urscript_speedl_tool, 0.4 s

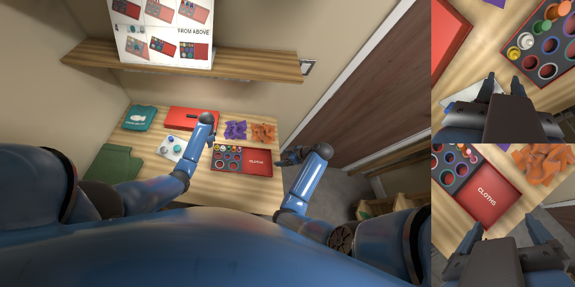R 367 729 335, -31 91 29, 68 0 73, 94. L -43 766 452, 0 100 0, 41 0 -91, 38. Base. Camera 856, 0 86 51, 100 0 0

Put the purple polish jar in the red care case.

speedl(in_tool([0.000, 0.000, 0.000, 0.00, 0.00, 0.00]), a=5) # right
rq_move(0) # right
speedl(in_tool([-0.057, -0.023, -0.001, 0.00, 0.01, -0.66]), a=5) # left
rq_move(141) # left
set_base([0.000, 0.000, 0.000])
